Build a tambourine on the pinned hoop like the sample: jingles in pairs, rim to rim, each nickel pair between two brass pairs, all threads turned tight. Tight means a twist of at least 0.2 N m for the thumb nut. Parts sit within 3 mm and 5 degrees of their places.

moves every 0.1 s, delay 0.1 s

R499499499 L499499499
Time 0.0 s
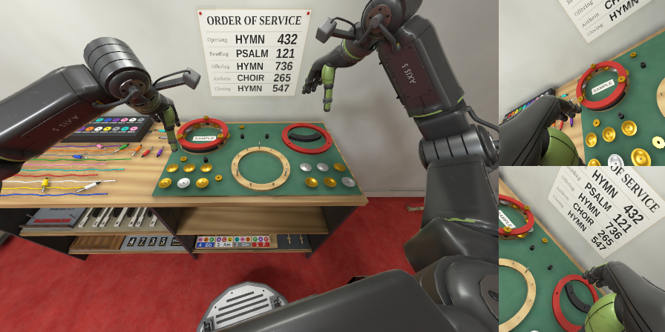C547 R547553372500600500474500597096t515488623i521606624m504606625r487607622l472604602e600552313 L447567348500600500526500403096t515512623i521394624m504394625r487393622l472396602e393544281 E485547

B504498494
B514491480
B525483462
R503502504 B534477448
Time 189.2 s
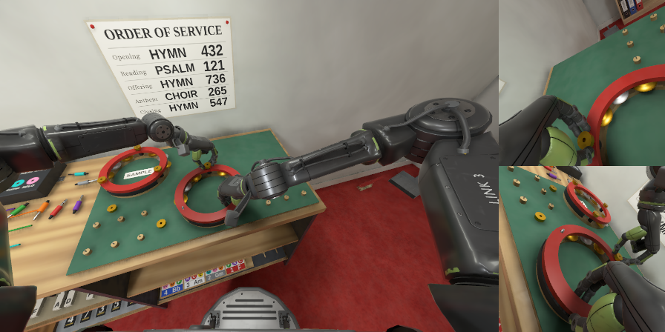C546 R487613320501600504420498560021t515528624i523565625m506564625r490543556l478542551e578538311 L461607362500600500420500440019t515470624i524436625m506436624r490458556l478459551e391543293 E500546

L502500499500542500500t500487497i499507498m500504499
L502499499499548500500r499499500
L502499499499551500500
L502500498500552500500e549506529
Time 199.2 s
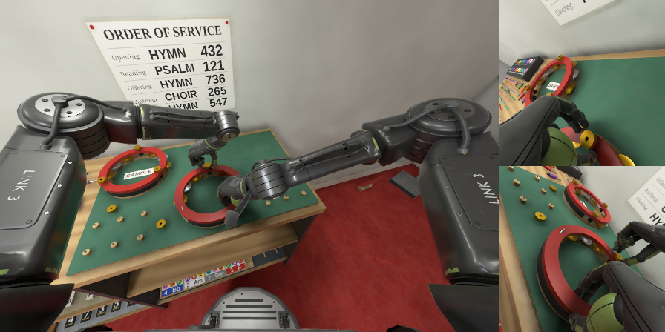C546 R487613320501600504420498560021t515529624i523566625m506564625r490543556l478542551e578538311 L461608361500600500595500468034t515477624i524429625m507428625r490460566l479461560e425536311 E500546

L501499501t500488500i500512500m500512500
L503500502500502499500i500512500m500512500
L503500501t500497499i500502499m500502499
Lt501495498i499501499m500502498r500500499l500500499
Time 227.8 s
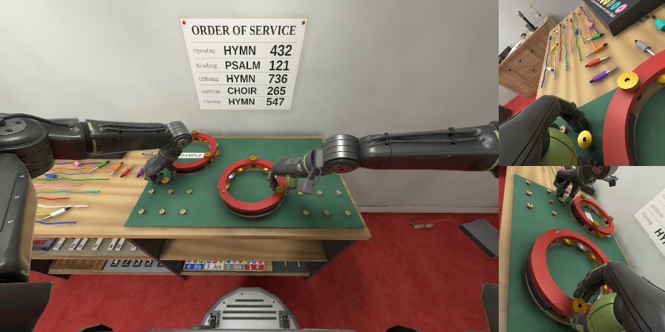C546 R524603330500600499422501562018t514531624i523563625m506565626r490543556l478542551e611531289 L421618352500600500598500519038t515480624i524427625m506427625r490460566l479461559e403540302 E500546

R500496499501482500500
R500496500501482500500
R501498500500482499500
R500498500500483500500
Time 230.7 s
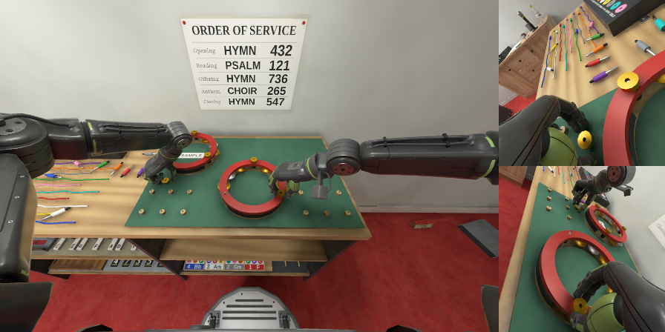C546 R525608329497600499417499555018t514531624i523562625m506565626r490543556l478542551e613535288 L421618352500600500598500519038t515480624i524427625m506427625r490460566l479461559e403540302 E500546

R501500498498536499500
R501500499499541499500
R501501499499544499500
R501501499499545499500e472503527
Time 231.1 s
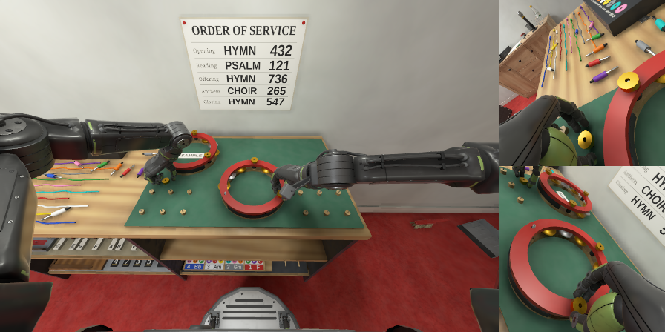C546 R525608329498600499459500591018t514531624i524563625m506565626r490543556l478542551e612541291 L421618352500600500598500519038t515480624i524427625m506427625r490460566l479461559e403540302 E500546

R501501499498546499500
R501501499498546499500e459502530
R501501499498546499500
R502502498498546499500e458503523
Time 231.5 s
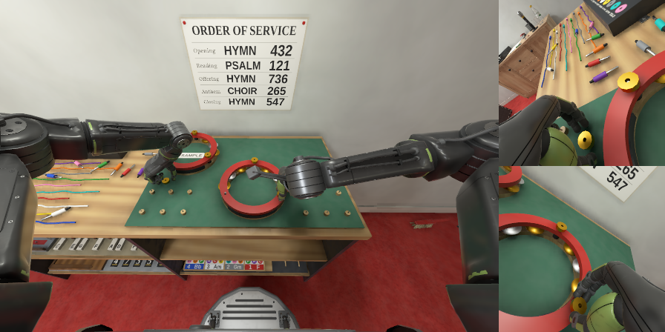C546 R525608329497600499526501596018t515531624i524563625m506565625r490543556l478542551e598543303 L421618352500600500598500519038t515480624i524427625m506427625r490460566l479461559e403540302 E500546

R502502498497546499500e458490518
R501501497497537499500e464483512
R501501497498519499500
R502501497499505499500
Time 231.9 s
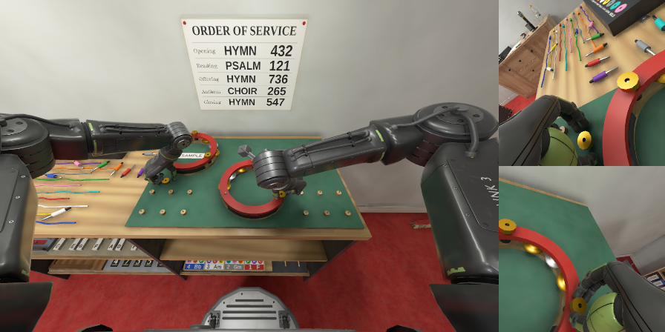C546 R525608329497600500576502566018t515531624i524563625m506565625r490543556l478542551e581539310 L421619352500600500598500519038t515480624i524427625m506427625r490460566l479461559e403540302 E500546

hold
hold
R501499499500500500500
hold
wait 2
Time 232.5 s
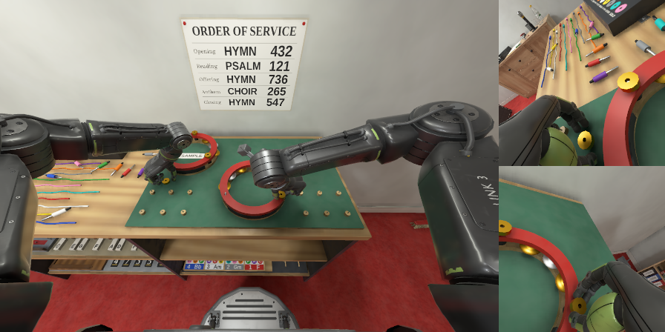C546 R525608329498600500577502564018t516530625i523563624m506564625r490543556l478542551e580539311 L421619352500600500598500519038t515480624i524427625m506427625r490460566l479461559e403540302 E500546

R501499499t499513496
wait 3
Rt499510497i499497499m500495498 Lt500494500i500506500m500506500
Rt500503499i500499499m500498499 Lt500488500i500512500m500512500
Rt500499500i500501500m500501500 Lt500488500i500512500m500512500
Rt500497500i500503500m500503500 Lt500499500i500501500m500501500
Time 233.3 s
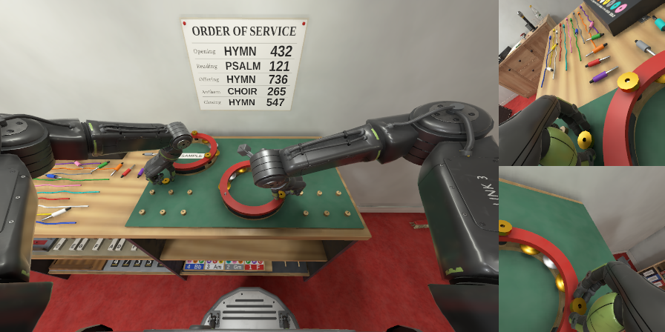C546 R525608329498600500577502564020t515529625i523563624m506565625r490543556l478542551e580539311 L421619352500600500598500519022t515472624i524435626m506435626r490460566l479461559e403540302 E500546

Rt500495500i500505500m500505500 Lt500496498i499500499m500500498r500500499l500500499
Rt500490500i500510501m500508500r500498503l501498502 Lt501491497i499502499m500502498r500500497l501500497
Rt500493500i500507501m500506500l500499503 Lt501491497i499504498m500504498
Rt500497500r500498507l501498505 Lt501491498i499506498m500506498r500500497l501499497
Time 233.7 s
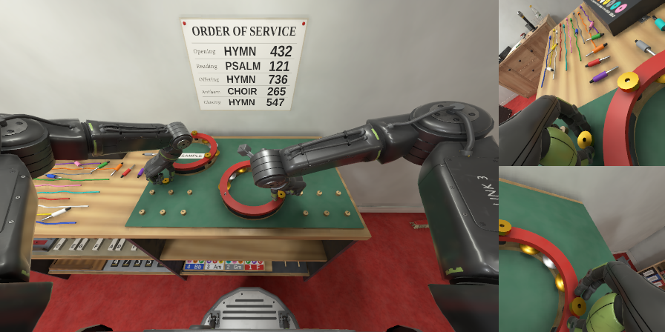C546 R525608329498600500577502564035t515521625i524571625m506572625r490542558l478541552e580539311 L421619352500600500598500519020t515470624i524435625m506435625r490460564l479461557e403540302 E500546

Rl500499503 Lr500500497
Rr500500503l501498503 Lr500500497l500500498
R501498499r500500502l501499503 L501498499r500500497l500500498
R501493499499500500500r500500502e499489498 L501493499l500500498
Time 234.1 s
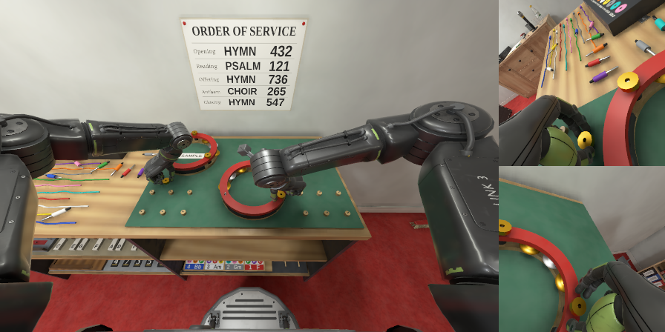C546 R525608329498600500577502564038t515520625i523573625m506574625r490541563l479539556e580539311 L421619352500600500598500519020t515471624i524436625m506436625r490460561l479460555e403540302 E500546

R501488498499498500500r500500502l500500502e500479496 L502487499m500504499r500499497l500499498
R501488498500487500500e507483494 L506475497500503500500
R501491498501475500500r500500501e517489491 L512465495500506500500
R501495498501469501500e524495489 L524463491500508500500r500499499l500499499
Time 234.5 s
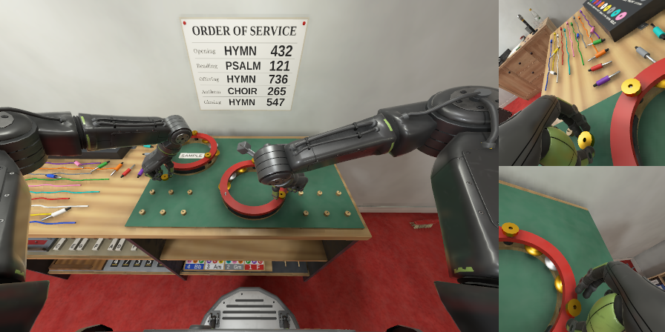C546 R526604329498600499567502574038t515520625i523573625m506574625r490541566l479539559e581533309 L423611352500600500599500516020t515471624i524436625m506436625r490459557l479459552e403537301 E500546

R501496499501467501500e529501487 L535466486500509500500
R502495500501467500500e531503485 L544477483500510500500
R501496499501468500500 L549491482500510500500t500490497r499499499
R500495499501467500500 L552497481500510500500e531490513
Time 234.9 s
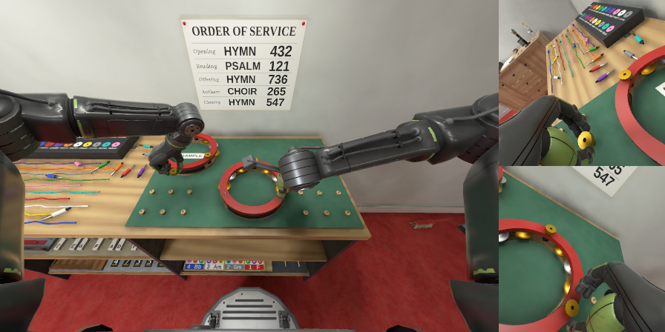C546 R525603329499600498523502597038t515520625i523573625m506574625r490540566l479539559e592532304 L439599346500600500600500501020t515471624i524436625m506436625r490458557l478459551e405529301 E500546

R501496499501467500500 L552499481500510500500e536485512
R501495499501467500500 L551499481500510500500e536489511
R500496499501467500500 L550499481499510500500e539490509
R500498500501467500500 L546501481499509500500e540489507
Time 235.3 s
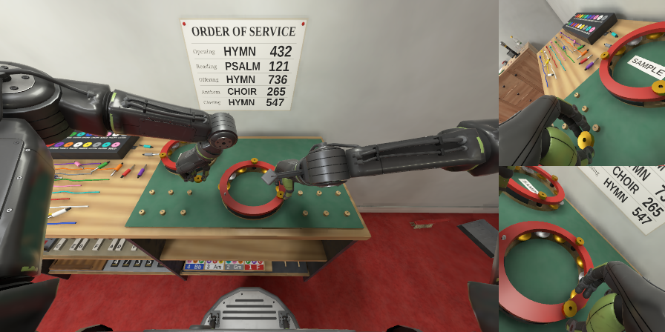C546 R525601329500600498473502596038t515520625i523573625m506574625r490540566l479539559e605533295 L462600337500600500599500486020t515470624i524436625m506436625r490458556l478458551e420524306 E500546

R500499500501467500500 L540503484500508500500e535493505
R500501500501467500500 L530503488500506499500
R499503499501467500500 L519502492500504499500
R499501500502468500500 L508501496
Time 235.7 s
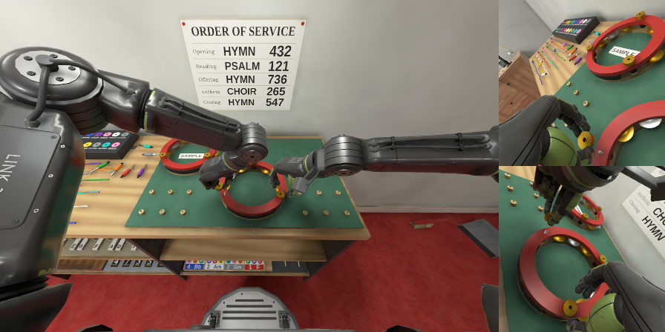C546 R526602329501600499430502571038t515520625i523573625m506574625r490540566l479539559e611533288 L477601331499600500597501475020t515470624i524436625m506436625r490458556l478458551e435521309 E500546

R499501500502470500500
R499500500502480500500
hold
R499499498500499500500
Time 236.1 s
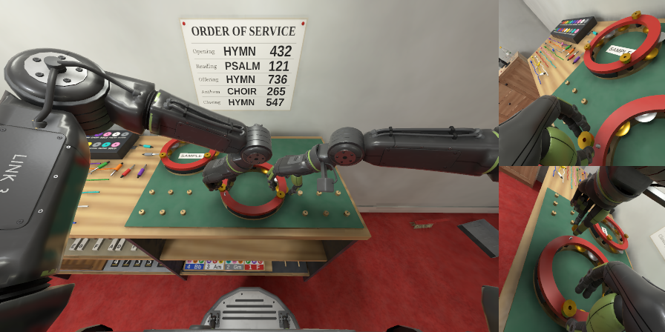C546 R525603329501600501409500542038t515520625i523573625m506574625r490540566l479539559e613535287 L479601331500600500597500474020t515470624i524436625m506436625r490458556l478458551e437522309 E500546

hold
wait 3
R498500499 L498499500
hold
hold
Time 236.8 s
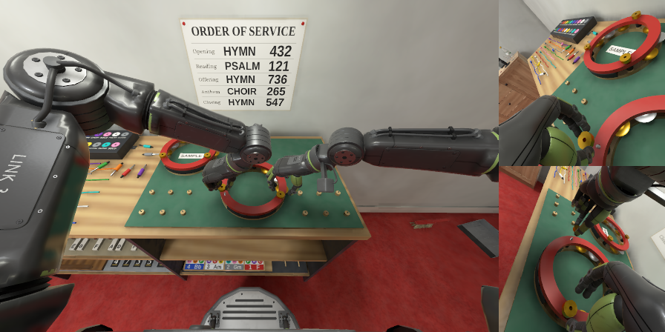C546 R525603329500600500409500542038t515520625i523573625m506574625r490540566l479539559e613535288 L479601331500600500597500474020t515470624i524436625m506436625r490458556l478458551e436522309 E500546

hold
R500503498e500499500 L502505499
R500508497e499500501 L504510499
R499510498 L503508499
R499509499 L501504499
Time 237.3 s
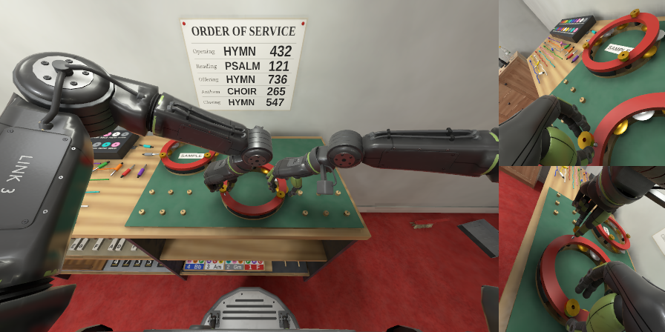C546 R525605329501600500409500542038t515520625i523573625m506574625r490540566l479539559e613535288 L480604331500600500597500474020t515470624i524436625m506436625r490458556l478458551e438523310 E500546

R499507499 L499503499t500491498i500504499m500505498r500499499
R499505499 L499503499
L499503499
L499503499
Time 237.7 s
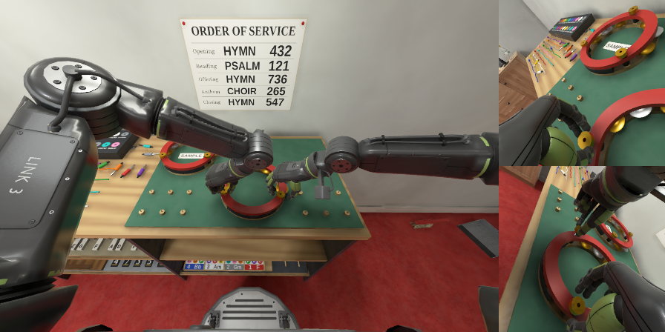C546 R525609329501600500409500542038t515520625i523573625m506574625r490540566l479539559e612537289 L480606331500600500597500474020t515470624i524436625m506436625r490457556l478458551e438525311 E500546

L499503499
L499503499
hold
hold
